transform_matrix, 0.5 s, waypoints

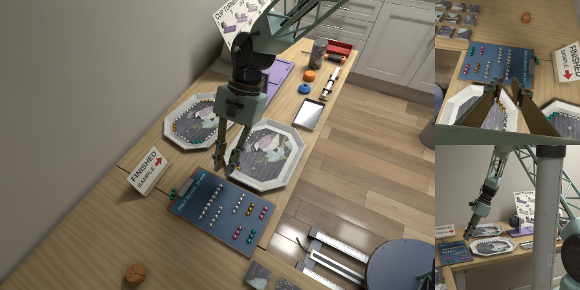R 879 189 82, 1 49 -87, 100 -3 0, 26. Camera 651 550 756, 34 -50 -80, -87 -50 -6
matrix: 0.025 1.000 0.010 0.879 0.872 -0.026 0.488 0.189 0.488 -0.004 -0.873 0.082; gripper: 0.026

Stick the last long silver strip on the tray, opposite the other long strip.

matrix: 0.024 1.000 0.010 0.876 0.872 -0.026 0.488 0.283 0.488 -0.003 -0.873 0.064
